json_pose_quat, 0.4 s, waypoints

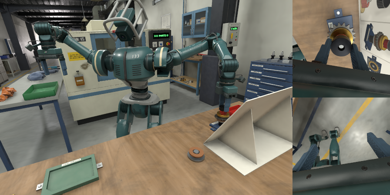R 382 -291 323, 0 0 -100, 0 -100 0, 110. L 218 553 117, -2 1 -100, 95 31 -1, 43. Base. Camera 991 395 456, -89 -29 -36, -29 96 -6
{"right": {"position": [0.382, -0.291, 0.323], "rotation": [0.000, 1.000, 0.000, 0.000], "gripper": 0.110}, "left": {"position": [0.218, 0.553, 0.117], "rotation": [0.011, -0.585, -0.811, -0.001], "gripper": 0.043}, "base": [0.000, 0.000, 0.000]}

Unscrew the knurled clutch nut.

{"right": {"position": [0.382, -0.292, 0.323]}, "left": {"position": [0.219, 0.552, 0.117], "rotation": [0.006, -0.186, -0.983, -0.006], "gripper": 0.030}}
